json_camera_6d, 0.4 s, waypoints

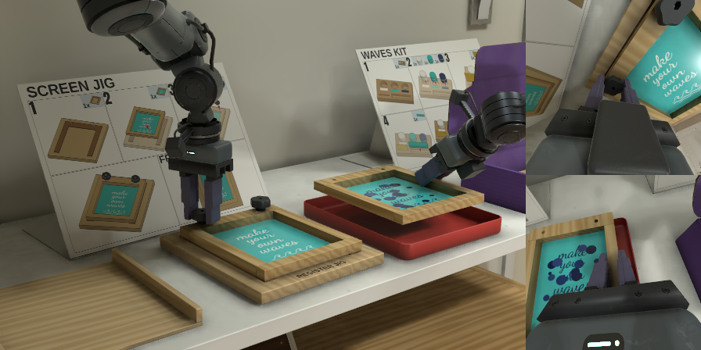R 303 1 1345, -42 44 79, 83 -16 53, 19. L -100 62 1211, 1 96 27, 86 14 -50, 33. Base. Camera 450, -1 -96 -27
{"right": {"position": [0.303, 0.001, 1.345], "rotation": [-0.364, -0.881, 0.302, 0.833, -0.162, 0.529], "gripper": 0.019}, "left": {"position": [-0.100, 0.062, 1.211], "rotation": [0.515, -0.237, 0.824, 0.857, 0.136, -0.496], "gripper": 0.033}, "base": [0.000, 0.000, 0.000]}

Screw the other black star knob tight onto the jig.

{"right": {"position": [0.303, 0.000, 1.345], "rotation": [-0.365, -0.880, 0.304, 0.833, -0.162, 0.529], "gripper": 0.000}, "left": {"position": [-0.099, 0.063, 1.211], "rotation": [0.995, -0.031, 0.096, 0.101, 0.272, -0.957], "gripper": 0.001}, "base": [0.001, 0.000, -0.001]}
